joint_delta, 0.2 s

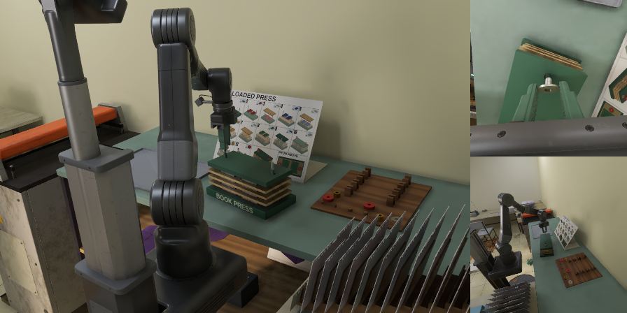R joints -31 30 87 1 64 105, 496 184 176, -1 0 -100, 97 26 -1, 29. Torso joints 477. Base. Camera -685 -765 760, 73 56 -39, 59 -81 -7

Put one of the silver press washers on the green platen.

R499505504500492501471 B500500500
